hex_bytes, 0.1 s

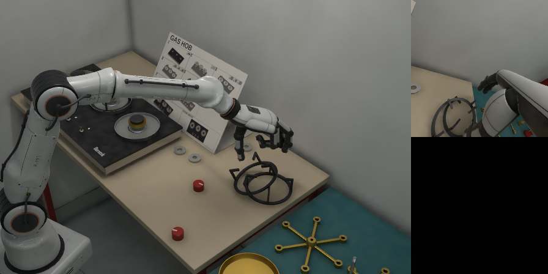R 175 1032 1277, 16 99 -3, 97 -15 20, 111, tips 22 1 177, 34 133 178, 9 136 178, -14 57 94, -30 56 85. Base. Camera 1187, 0 61 79, 100 0 0

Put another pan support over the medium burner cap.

7FD8078157E97C86DE52780083D80A8007D27FE8007D5800800800800800800800800800800
